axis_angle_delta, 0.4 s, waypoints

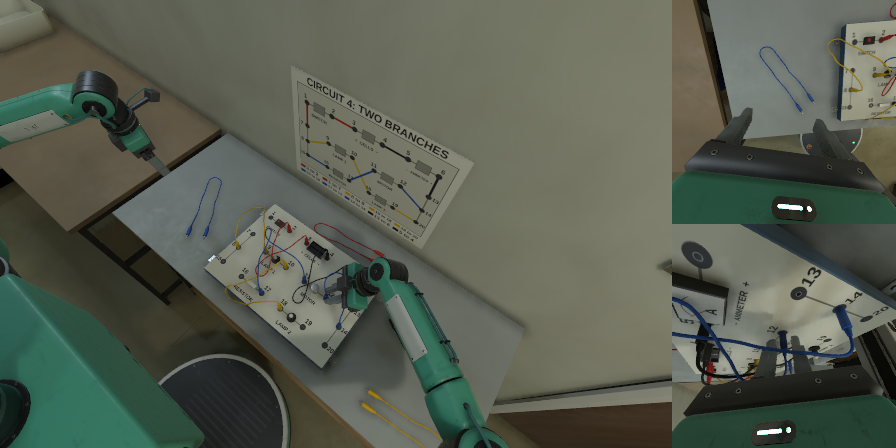R 521 -122 57, -35 50 -79, -81 -59 -1, 22. L 467 424 255, 17 -5 -98, -25 -97 0, 90. Base. Camera 262 -276 898, 45 28 -84, 61 -79 6

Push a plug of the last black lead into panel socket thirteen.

right position: 1.2 -1.7 3.6; rotation: -0.96 -0.24 0.15 0.9
left position: 0.0 0.0 0.0; rotation: -0.25 -0.63 -0.73 0.6
base: 0.0 0.0 0.0
